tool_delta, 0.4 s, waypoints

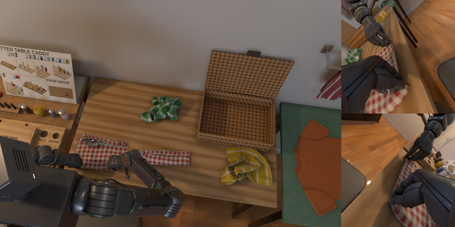R -268 1395 396, 0 100 -1, -99 0 15, 0, tips 12 34 105, 18 42 105, 4 41 106, -11 38 102, -23 40 92. L -458 1395 403, 0 100 0, -100 0 -9, 0, tips 12 -35 106, 19 -43 106, 2 -40 106, -10 -38 102, -23 -40 91. Base. Camera 1420, 1 89 45, 100 -1 0

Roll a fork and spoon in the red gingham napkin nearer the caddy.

R490502473500490500500t504533483i497482491m501490494r500501500l500501500 L491500474502491504500t505465483i496519491m503510494r500499500l500500500 B500500500
